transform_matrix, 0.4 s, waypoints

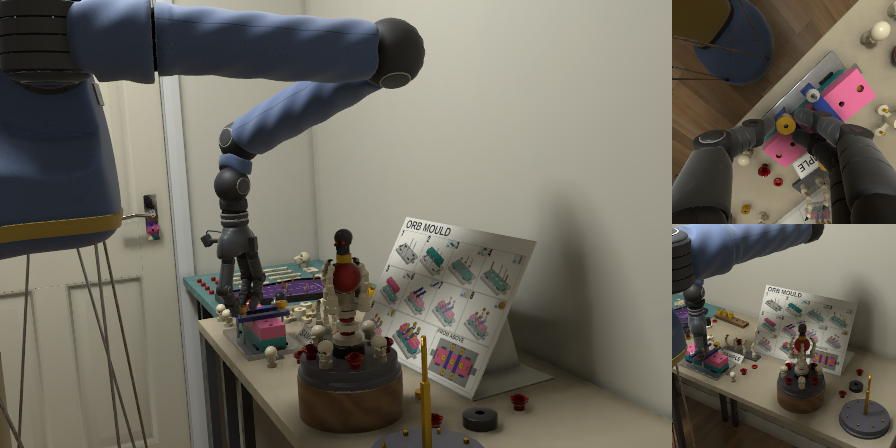R 420 53 104, 1 3 -100, 74 68 2, 23, tips 0 -23 176, 15 23 178, -15 22 177. Base. Camera 53 -1442 505, 37 92 -15, 92 -38 -5
matrix: -0.677 0.736 0.009 0.420 0.736 0.677 0.027 0.053 0.013 0.025 -1.000 0.104; gripper: 0.023; thumb: 0.000 -0.023 0.176; index: 0.015 0.023 0.178; middle: -0.015 0.022 0.177
base: 0.000 0.000 0.000

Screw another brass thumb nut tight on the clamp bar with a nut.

matrix: -0.978 0.208 -0.003 0.421 0.207 0.978 0.031 0.052 0.009 0.029 -1.000 0.106; gripper: 0.026; thumb: 0.000 -0.025 0.176; middle: -0.015 0.023 0.178
